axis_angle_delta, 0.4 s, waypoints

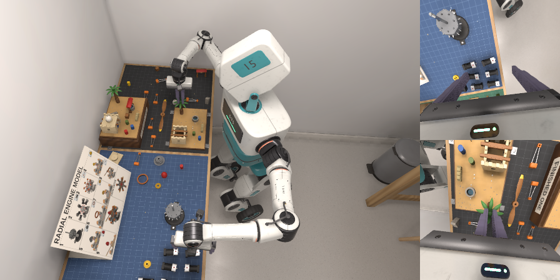R 284 -342 130, 0 0 -100, 91 -41 0, 12. L 480 421 168, 0 0 -100, -88 47 0, 128. Base. Camera 538 615 1314, -23 -48 -85, -93 37 4

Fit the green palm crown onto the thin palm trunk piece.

right position: -0.1 -0.1 -0.1; rotation: -0.46 0.89 -0.01 0.7; gripper: 2.4
left position: 0.0 0.0 0.0
base: 0.0 0.0 0.0
